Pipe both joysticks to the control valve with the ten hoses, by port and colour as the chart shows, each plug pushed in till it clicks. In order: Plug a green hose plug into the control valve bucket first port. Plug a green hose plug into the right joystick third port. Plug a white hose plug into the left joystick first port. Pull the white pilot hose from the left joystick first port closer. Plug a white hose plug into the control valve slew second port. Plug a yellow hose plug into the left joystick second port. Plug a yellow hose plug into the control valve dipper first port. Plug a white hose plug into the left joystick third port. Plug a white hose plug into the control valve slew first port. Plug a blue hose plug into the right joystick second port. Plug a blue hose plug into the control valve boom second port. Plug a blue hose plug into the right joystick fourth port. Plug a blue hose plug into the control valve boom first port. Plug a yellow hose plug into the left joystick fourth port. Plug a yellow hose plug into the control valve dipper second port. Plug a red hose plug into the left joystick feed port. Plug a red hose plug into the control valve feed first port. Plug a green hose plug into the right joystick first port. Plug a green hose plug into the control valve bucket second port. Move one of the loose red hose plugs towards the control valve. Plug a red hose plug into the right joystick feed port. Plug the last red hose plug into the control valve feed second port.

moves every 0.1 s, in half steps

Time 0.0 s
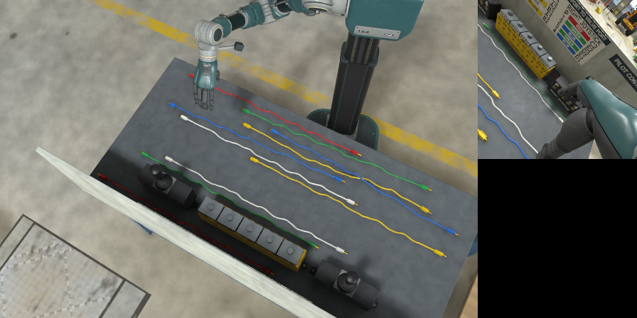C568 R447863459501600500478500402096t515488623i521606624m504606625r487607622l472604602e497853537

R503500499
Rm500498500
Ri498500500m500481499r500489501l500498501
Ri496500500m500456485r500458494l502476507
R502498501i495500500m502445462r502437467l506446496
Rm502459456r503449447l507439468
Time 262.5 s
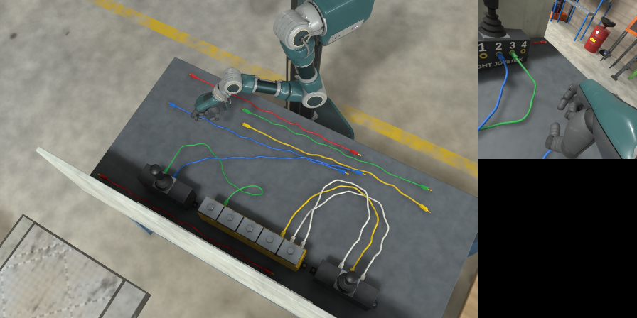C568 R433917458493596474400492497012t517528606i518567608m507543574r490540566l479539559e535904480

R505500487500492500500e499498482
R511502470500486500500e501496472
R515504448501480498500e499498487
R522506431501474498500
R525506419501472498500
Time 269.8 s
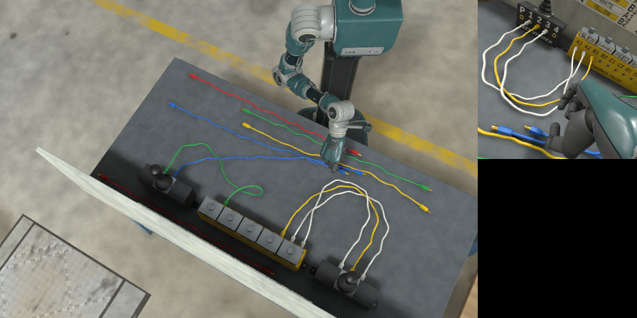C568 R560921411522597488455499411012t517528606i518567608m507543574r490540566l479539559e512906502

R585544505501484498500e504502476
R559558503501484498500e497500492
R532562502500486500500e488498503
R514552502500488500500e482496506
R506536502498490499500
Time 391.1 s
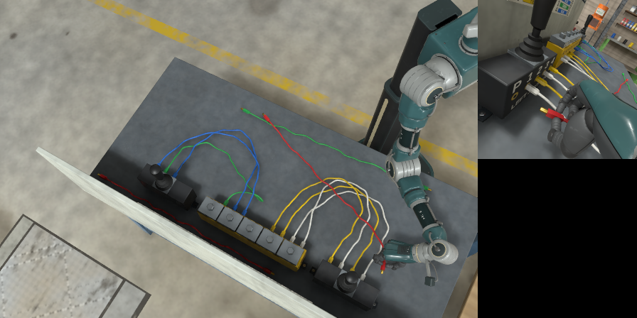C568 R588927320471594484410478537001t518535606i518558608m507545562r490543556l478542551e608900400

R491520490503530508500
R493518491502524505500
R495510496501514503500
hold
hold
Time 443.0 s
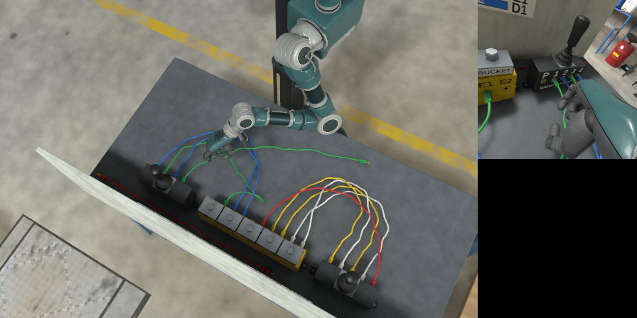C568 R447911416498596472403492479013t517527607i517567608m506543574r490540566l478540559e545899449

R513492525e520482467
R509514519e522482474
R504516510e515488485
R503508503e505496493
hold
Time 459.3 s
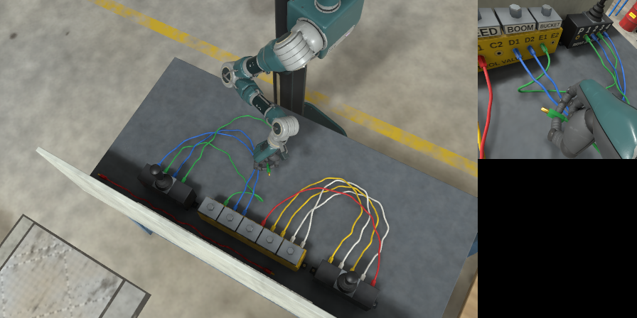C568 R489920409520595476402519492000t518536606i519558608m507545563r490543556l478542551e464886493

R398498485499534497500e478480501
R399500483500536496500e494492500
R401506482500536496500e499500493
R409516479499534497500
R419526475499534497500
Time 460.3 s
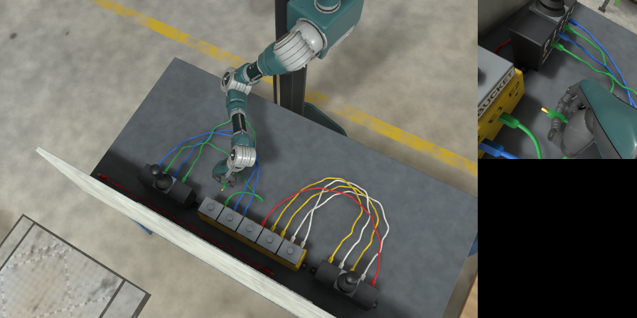C568 R451931397509594466416526548000t518536606i519558608m507545563r490543556l478542551e465889484

R501504498
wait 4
R503498499
hold
hold
hold
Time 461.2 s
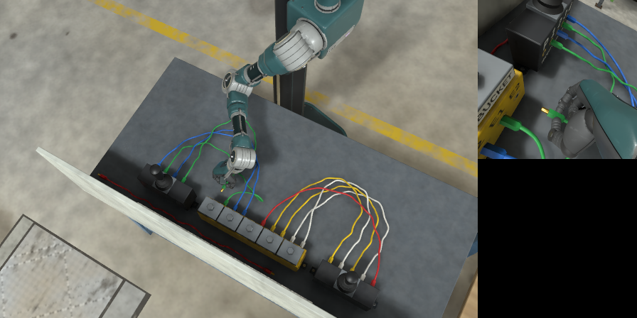C568 R451931397509593465417526550001t518536606i519558608m507545563r490543556l478542551e466890483

R492500488502496501500
R482500475503492499500
R477502467501492498500
R479502467
R483500473500500500500
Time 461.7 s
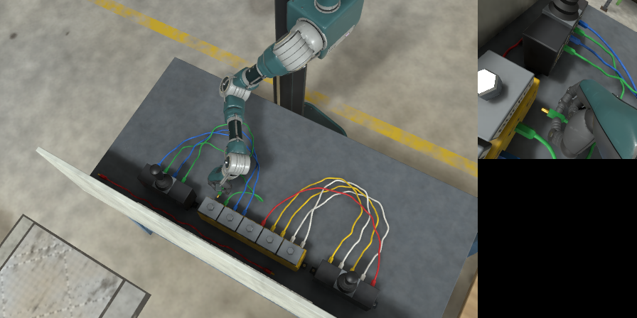C568 R447932391511594466415526546001t518536606i519558608m507545563r490543556l478542551e463889478

R487498479
R491498485
R495498487
R496498490e491494485
R497500492
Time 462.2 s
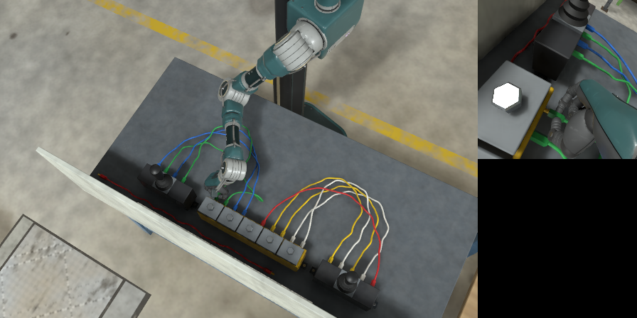C568 R444932386511594467415526546001t518536606i518558608m507545563r490543556l478542551e462888473

hold
hold
R500498496
hold
hold
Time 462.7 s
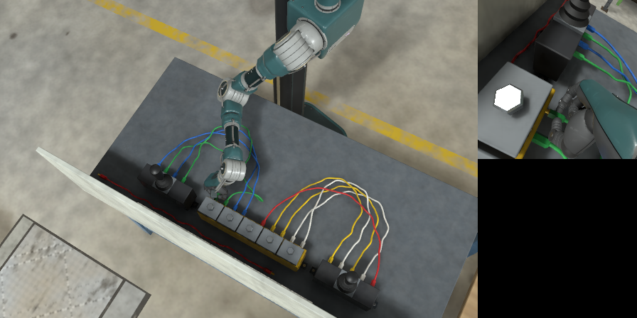C568 R444932386511594467415526546000t517536606i518558608m507545563r490543556l478542551e462888473

R499498491503504499500
R497496488503510497500
R496496483505512498500
R495496485505512498500
R494496482506512496500
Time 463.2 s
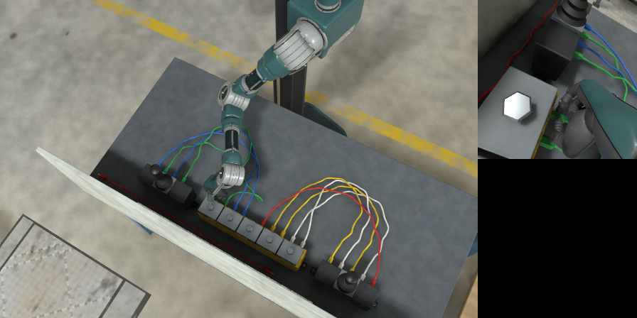C568 R443932385510595469419526553000t515536606i518558608m507545563r490543556l478542551e462889467

R494496482506512496500t505520488i506477480
R496496483506508496500
R495496485506504496500
R497494488t508521486i506478483
hold
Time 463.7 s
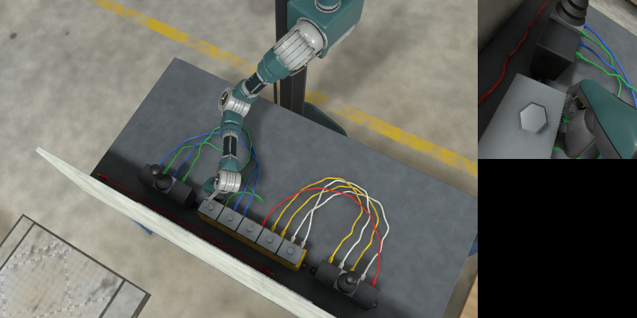C568 R442932383512596474425526561000t513536605i518559608m507545563r490543556l478542551e463888462

R500496494
hold
R500496494497498501500t506517490i504482488
R503498499494490504500t502506497i501493496
R503500503491484507500t500499500i500501500
R505502509488482508500t500498500
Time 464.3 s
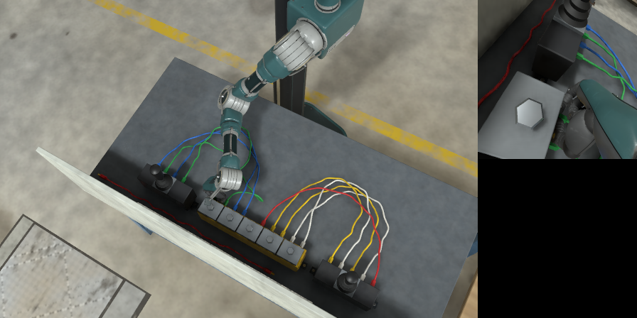C568 R442932383511595471421526555001t513536605i518559609m507545563r490543556l478542551e462889465

R506502511488482508500t500497501i500502500
R506502511492488503500t500497500i500502500
R506502507t500494500i499506499m500500502r500499501l500499501
R507500505t502492502i499506499m500499506r500499502
R507498505t503495501r500498506l500499504
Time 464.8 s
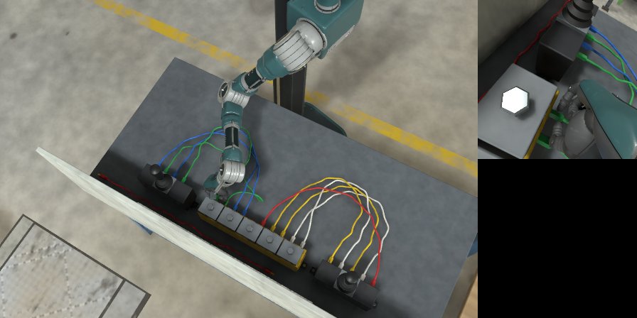C568 R443932385512594466416527546011t514529606i517565608m507544565r490542557l478541551e462889472

R507488509m500500506r500499504l500499504
R507478514t502501499m500500506r500497504l501499506e491492507
R510470517r500499505
R510466522499498502500l501499504
R511466526501490503500l500500502
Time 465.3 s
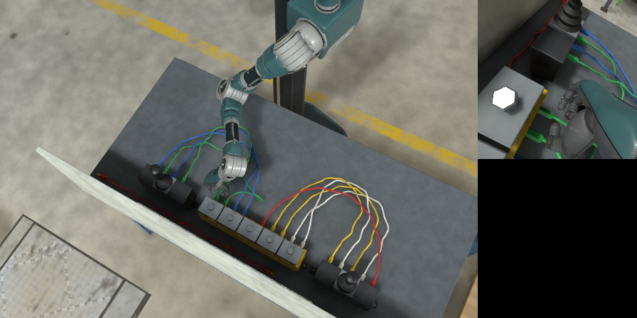C568 R445926388511593466415527546013t517527606i517567608m507544574r490540565l479539558e461888475

R509470530502482505500l500500501
R508474534503474508500r500500501
R507476535502470510500
R505480539502468510500e477466553
R505486539502466510500
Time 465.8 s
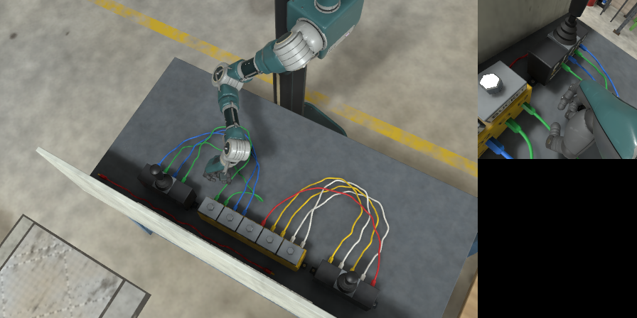C568 R446919398512595471405519525013t517528606i517567608m507544574r490540566l479539559e457881487

R504490541502466510500
R504492541501466509500
R504494543501468509500
R504494543499468508500
R504494543499472508500
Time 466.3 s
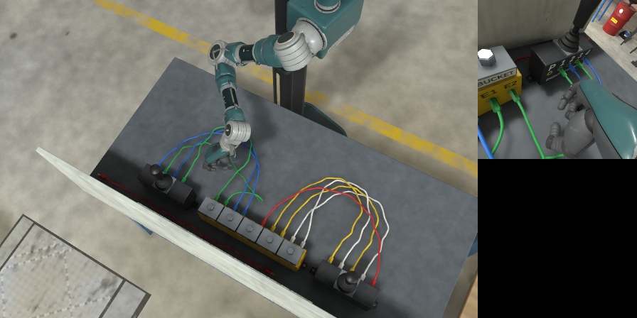C568 R447917409512596475401511496013t517528606i517567608m507544574r490540566l479539559e455871505

R504494541499478508500
R504496526498486504500e517486537
Re510500513
R503500499500500500500
hold
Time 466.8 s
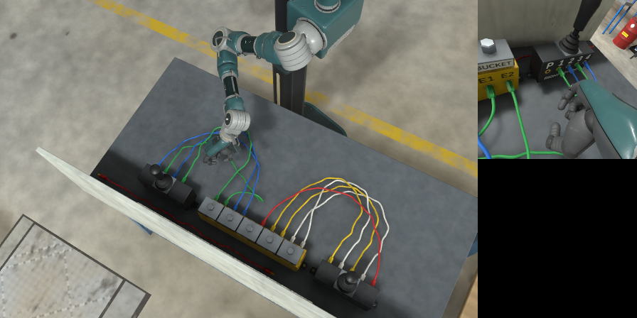C568 R447917415512596475402508484013t517528606i517567608m507544574r490540566l479539559e458868513

hold
hold
B495498496
B485494490
B474490483
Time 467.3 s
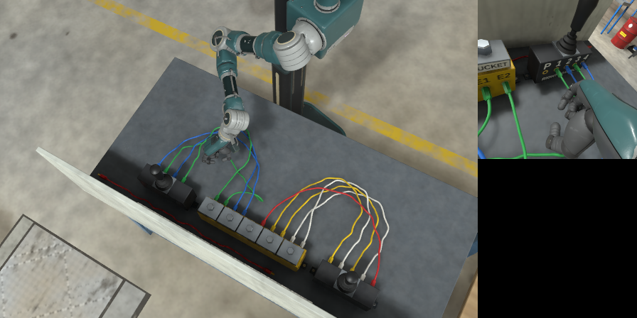C568 R444916416511596476401508486013t517528606i517567608m507544574r490540566l479539559e455868515

B464486477
B456483471
B450481468
B447481465
B446480464
